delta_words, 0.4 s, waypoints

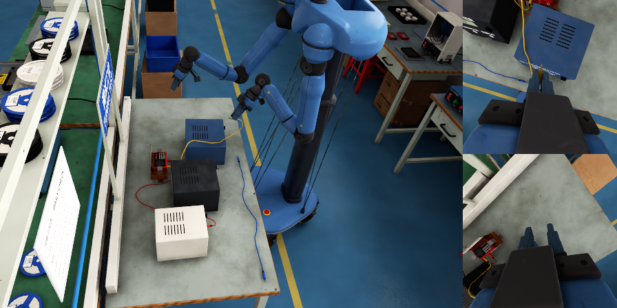R -195 1083 1628, -36 92 13, 35 0 94, 30. L 117 1118 1449, -52 82 -24, -29 9 95, 8. Base. Camera 1352, 6 69 72, 100 -9 0

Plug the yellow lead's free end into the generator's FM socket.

R right 0 L right 15 down 148 tipaway 7 cw 11 tipright 10 close 8 B500500500
